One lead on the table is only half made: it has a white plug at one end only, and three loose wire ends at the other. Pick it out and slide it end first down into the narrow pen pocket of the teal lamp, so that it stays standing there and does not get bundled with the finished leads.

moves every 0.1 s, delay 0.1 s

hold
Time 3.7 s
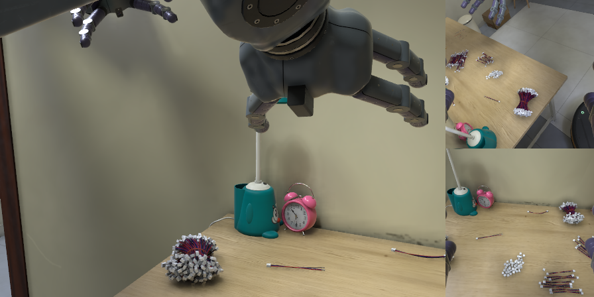C512 R531512373540541582591490460151t522413676i522587676m478587676r478413676e398506310 L452480467536548420407527474151t522588676i522412676m478412676r478588676e336405552

hold
hold
hold
hold
hold
R500500500
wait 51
L500501500t500499500i500501500m500501500r500499500
L502505500497498499500t500491500i500509500m500509500r500491500
L504512499494496498500t500488500i500512500m500512500r500488500
L506521497492494497500t500489500i500511500m500511500r500489500
L508529495490491496500t500492500i500511500m500511500r500489500
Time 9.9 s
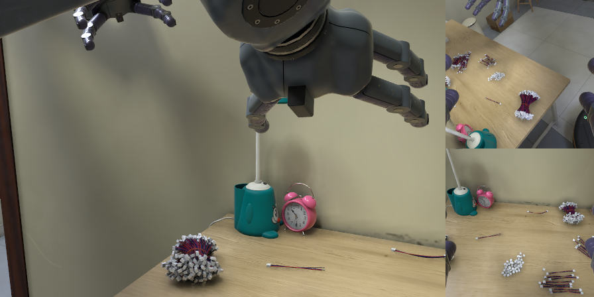C512 R531512373540541582591490460151t522413676i522587676m478587676r478413676e398506310 L453482466539544419409528470140t522580676i522420676m478420676r478580676e335411553

L509535492489490497500t500495500i500511500m500511500r500489500
L510537488489489498500t500495500i500511500m500511500r500489500
L512538485491488499500t500494500i500511500m500511500r500489500
L516538483492487499500t500493500i500511500m500511500r500489500e494568488
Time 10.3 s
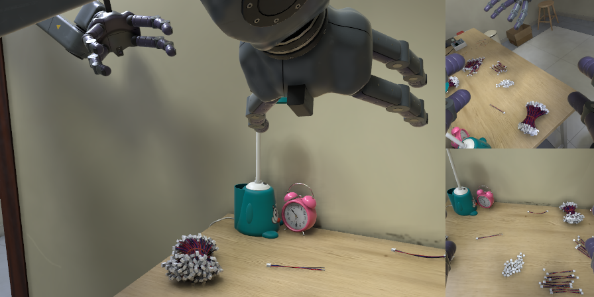C512 R531512374540541582591490460151t522413676i522587676m478587676r478413676e398506310 L458497463553528420415525453118t522571676i522434676m478434676r478566676e332437555

L519536483493487500500t500492500i500511500m500511500r500489500e496567482
L522535483495487501500t500492500i500512500m500512500r500488500e496565476
L523534484496486502500t500491500i500512499m500512499r500488499
L524532484498486504500t500491499i500512493m500512493r500488493
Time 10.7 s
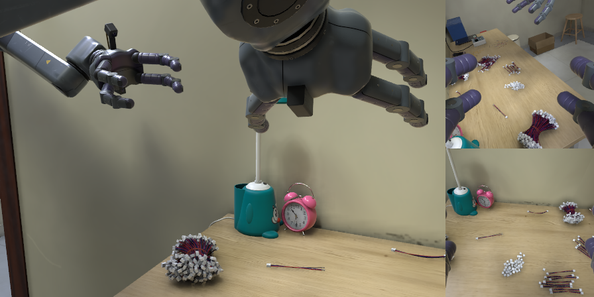C512 R531512373540541582591490460151t522413676i522587676m478587676r478413676e398506310 L467513455567519429426520435096t522561676i522447676m478447676r478553676e330468547

L525531483499487506500t500491500i500512487m500512487r500488487
L526530483500487507500t500491500i500513482m500513482r500487482
L527529483502487509500t500488493i500511486m500511486r500489486
L527528484503488510500t500488488i500510492m500510492r500490492
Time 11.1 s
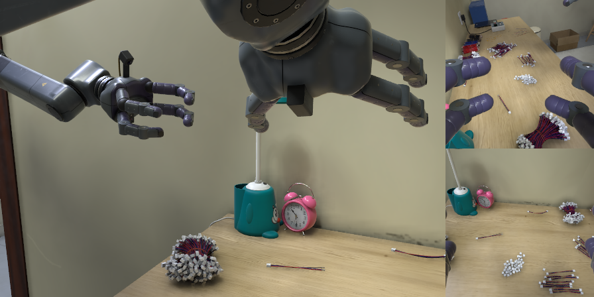C512 R531512373540541582591490460151t522413676i522587676m478587676r478413676e398506310 L478527448579522442439512422068t522550676i522463664m478463664r478536664e332491533

L527526485503488510500t500488484i500502498m500502498r500498498
L527525486503489511500t500488486i500503499m500503499r500497499
L527523487504490512500t500490492i500502500m500502500r500498500
L526523487504490513500i500501500m500501500r500499500
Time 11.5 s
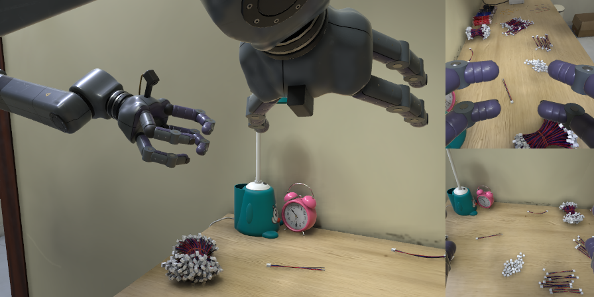C512 R531512373540541582591490460151t522413676i522587676m478587676r478413676e398506310 L491540441583536458452507412044t522534660i522471656m478471656r478529656e341506518

L524521488504491513500t500502504i500507497m500507497r500493497
L523520489504492513500t500506502i500501500m500501500r500499500
L522519490504493514500t500497498
L521518490505493514500t500495496
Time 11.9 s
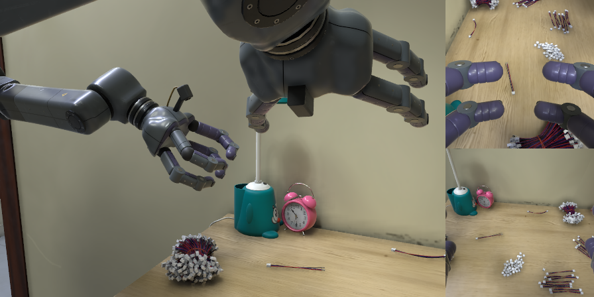C512 R531512373541541582591490460151t522413676i522587676m478587676r478413676e398506310 L502551436579554471463504407037t522532660i522476655m478476655r478524655e355513506

L520517491505494514500
L519517492504494514500
L518516494504495514500
L516516495504496515500
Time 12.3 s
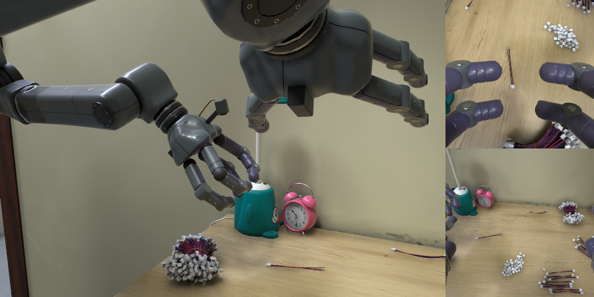C512 R531512373541541582591490460151t522413676i522587676m478587676r478413676e398506310 L510558433570569481471503404034t522527656i522474656m478474656r478526656e371516496

L514516496504496515500
L512516496504496515500
L511515498503496515500e534490482
L510515499503497515500
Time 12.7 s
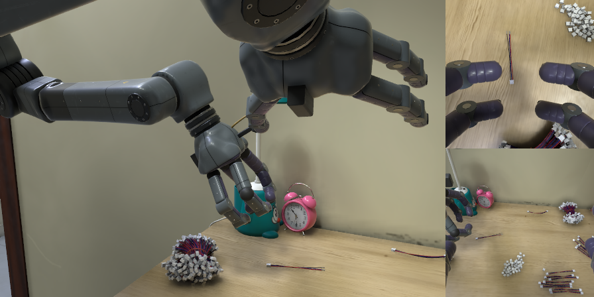C512 R531512373541541582591490460151t522413676i522587676m478587676r478413676e398506310 L516568431551585491477503403034t522527656i522474656m478474656r478526656e387514486

L508517500503497515500
L506518501503497515500
L504519503502498515500
L503520505502498514500e530480486
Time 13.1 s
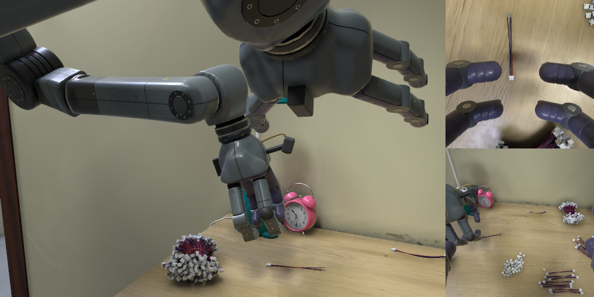C512 R531512373541541582591490460151t522413676i522587676m478587676r478413676e398506310 L519576431530595497481503402034t522527656i522474656m478474656r478526656e401508477

L501519506502498513500e528480488
L500516507501498512500
L497513506500498510500
L496510505500499508500
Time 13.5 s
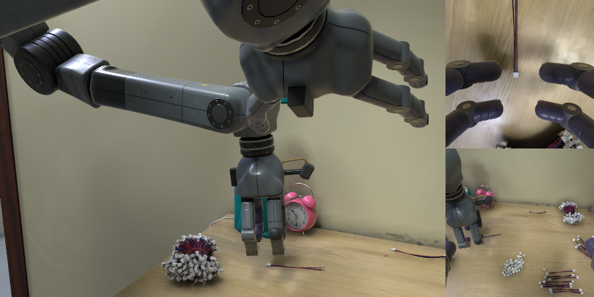C512 R531512373541541582591490460151t522413676i522587676m478587676r478413676e398506310 L519585434510600499484501401034t522527656i522474656m478474656r478526656e413499470

L496507503500499506500
L498503502501499503500
L499501501
L499500501500500500500
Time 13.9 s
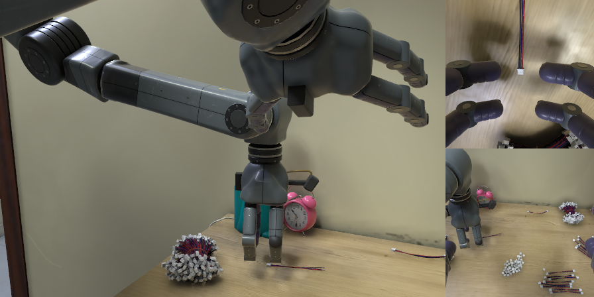C512 R531512373540541582591490460151t522413676i522587676m478587676r478413676e398506310 L518588435500600500485500401034t522527656i522474656m478474656r478526656e417495466

hold
L500500500
hold
hold
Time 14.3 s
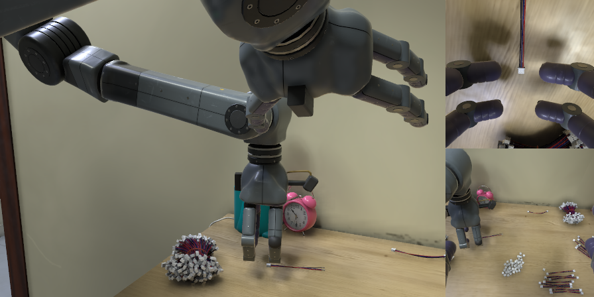C512 R531512373540541582591490460151t522413676i522587676m478587676r478413676e398506310 L517588435500600500485500401034t522527656i522474656m478474656r478526656e417495466

hold
hold
hold
hold
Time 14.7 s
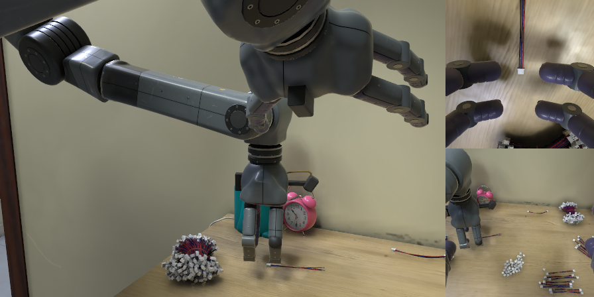C512 R531512373540541582591490460151t522413676i522587676m478587676r478413676e398506310 L518588435500600500485500401034t522527656i522474656m478474656r478526656e417495466

hold
hold
hold
hold
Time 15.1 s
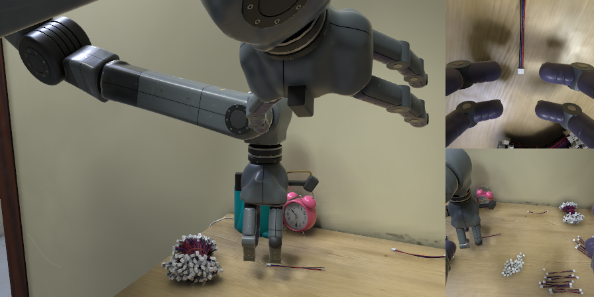C512 R531512373540541582591490460151t522413676i522587676m478587676r478413676e398506310 L518588435500600500485500401034t522527656i522474656m478474656r478526656e417495466

hold
hold
hold
hold
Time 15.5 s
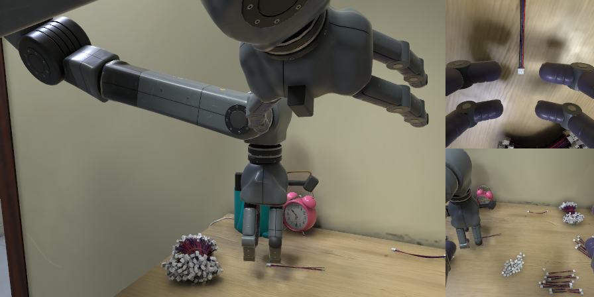C512 R531512373540541582591490460151t522413676i522587676m478587676r478413676e398506310 L518588435500600500485500401034t522527656i522474656m478474656r478526656e417495466

hold
hold
hold
hold
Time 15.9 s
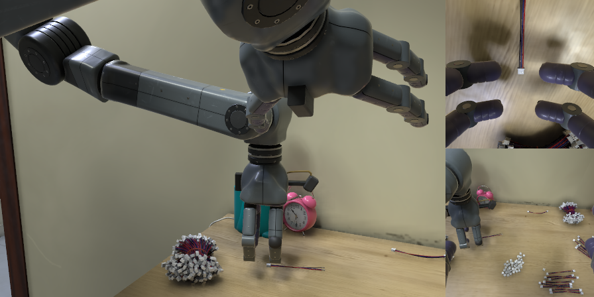C512 R531512373540541582591490460151t522413676i522587676m478587676r478413676e398506310 L518588435500600500485500401034t522527656i522474656m478474656r478526656e417495466

hold
hold
L499501500t500499500i500502499m500502499r500498499
L498503500t500497499i500505498m500505498r500495498
L498505501500500501500t500499500i500502500m500502500r500498500
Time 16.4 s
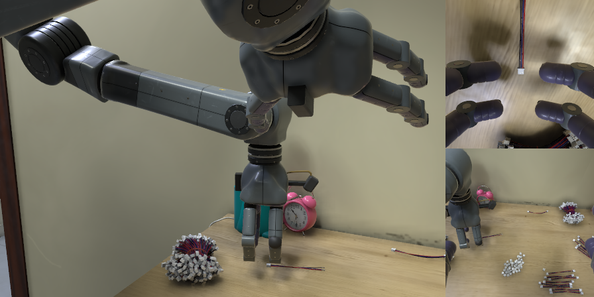C512 R531512373540541582591490460151t522413676i522587676m478587676r478413676e398506310 L517588435500600500485500401034t522527656i522474656m478474656r478526656e417495466

L497505501i500500501m500500501r500501501
L497504500i500498501m500498501r500502501
L497505500t500496501i500503501m500503501r500497501
L498505500t500499500i500501500m500501500r500499500
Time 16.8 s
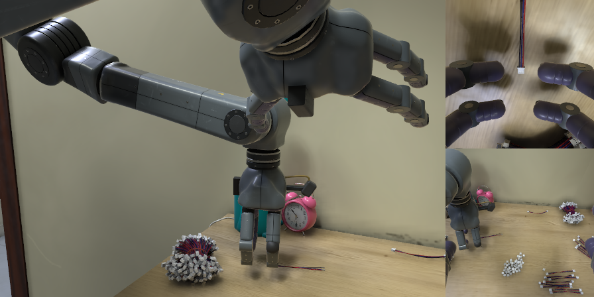C512 R531512373540541582591490460151t522413676i522587676m478587676r478413676e398506310 L516591435500600500485500401030t522525656i522476656m478476656r478525656e417495466

L498505500t500496498i500508497m500508497r500493497
L498505500t500498500i500502500m500502500r500498500
L497505501t500496498i500507497m500507497r500493497
L497504501t500492497i500512495m500512495r500488495
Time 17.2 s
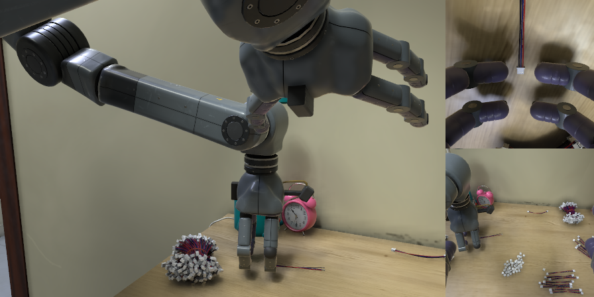C512 R531512373540541582591490460151t522413676i522587676m478587676r478413676e398506310 L515593435499600500485500401022t522522655i522481654m478481654r478520654e417496465

L498504501t500499500i500502500m500502500r500498500
L498505500t500502502i500495503m500495503r500505503
L497505500
L497505500r500505502
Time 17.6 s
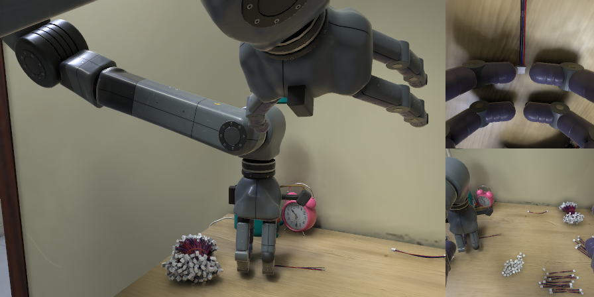C512 R531512373540541582591490460151t522413676i522587676m478587676r478413676e398506310 L514595436500600500485500401011t522517654i522487653m478487653r478514653e416496465

L500500501t500502502i500496502m500496502r500503502
Lr500503502
Li500497501
hold
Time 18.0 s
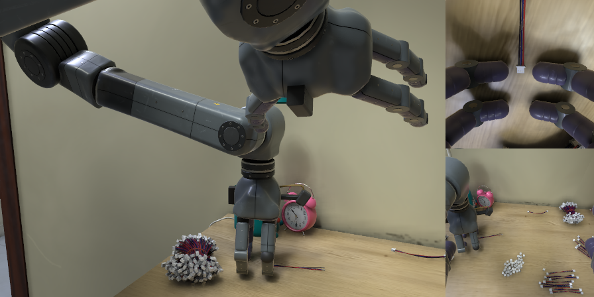C512 R531512373540541582591490460151t522413676i522587676m478587676r478413676e398506310 L514595435500600500485500401021t522520656i522480656m478480656r478520656e416496465

hold
hold
hold
hold
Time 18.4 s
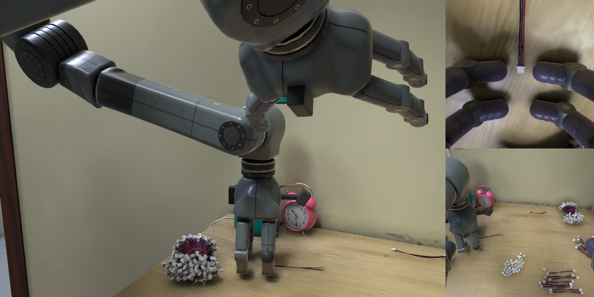C512 R531512373540541582591490460151t522413676i522587676m478587676r478413676e398506310 L514595435500600500485500401023t522521656i522479656m478479656r478520656e416496465

Li500500501r500501500
hold
hold
Lt500495500i500505500m500505500r500495500
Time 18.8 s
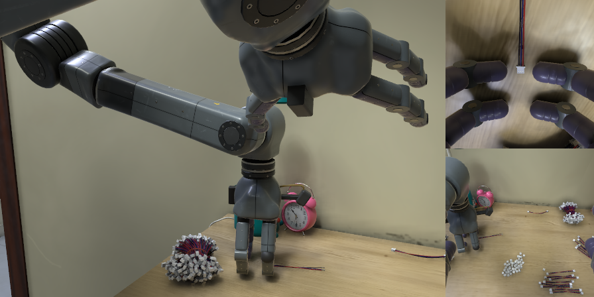C512 R531512373540541582591490460151t522413676i522587676m478587676r478413676e398506310 L514595435500600500485500401023t522521656i522479656m478479656r478521656e416496465

L499502500
L499503500i500505500m500505500
Lt500497500i500505500m500505500r500495500
Li500505500m500505500r500495500
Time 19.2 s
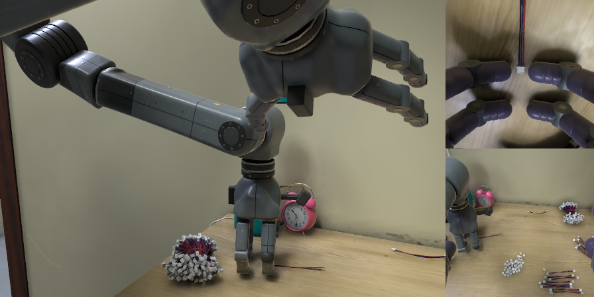C512 R531512373540541582591490460151t522413676i522587676m478587676r478413676e398506310 L514595435500600500485500401014t522516656i522483656m478484656r478517656e416496465

Lt500497500i500505500m500505500r500495500
L500503501t500497500i500505500m500505500r500495500
Lt500496500i500505500m500505500r500495500
L499503501i500504500m500504500r500496500
